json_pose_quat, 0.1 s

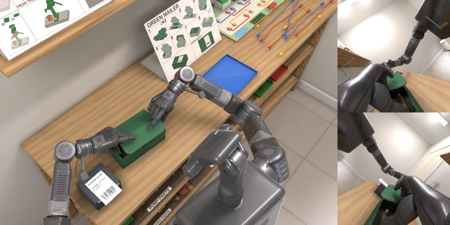R 473 -80 953, -11 63 -77, -25 73 63, 51, tips 16 2 124, 15 92 125, 6 44 75, -10 40 66, -21 39 60. L 472 70 954, -10 -64 -76, 24 73 -64, 52, tips 15 -1 124, 15 -92 126, 6 -44 74, -10 -40 66, -21 -39 60. Base. Camera -100 368 2018, 44 -39 -81, -64 -76 2
{"right": {"position": [0.473, -0.080, 0.953], "rotation": [0.010, 0.141, -0.930, -0.339], "gripper": 0.051, "thumb": [0.016, 0.002, 0.124], "index": [0.015, 0.092, 0.125], "middle": [0.006, 0.044, 0.075], "ring": [-0.010, 0.040, 0.066], "little": [-0.021, 0.039, 0.060]}, "left": {"position": [0.472, 0.070, 0.954], "rotation": [0.007, -0.130, -0.930, 0.343], "gripper": 0.052, "thumb": [0.015, -0.001, 0.124], "index": [0.015, -0.092, 0.126], "middle": [0.006, -0.044, 0.074], "ring": [-0.010, -0.040, 0.066], "little": [-0.021, -0.039, 0.060]}, "base": [0.000, 0.000, 0.000]}

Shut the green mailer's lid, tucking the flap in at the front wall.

{"right": {"position": [0.474, -0.088, 0.952], "rotation": [0.009, 0.142, -0.931, -0.336], "gripper": 0.049, "thumb": [0.016, 0.004, 0.124], "index": [0.015, 0.093, 0.125], "middle": [0.005, 0.044, 0.076], "ring": [-0.010, 0.040, 0.065]}, "left": {"position": [0.473, 0.078, 0.954], "rotation": [0.008, -0.131, -0.931, 0.341], "gripper": 0.050, "thumb": [0.016, -0.003, 0.125], "index": [0.015, -0.093, 0.126], "middle": [0.006, -0.043, 0.075], "little": [-0.021, -0.039, 0.059]}}
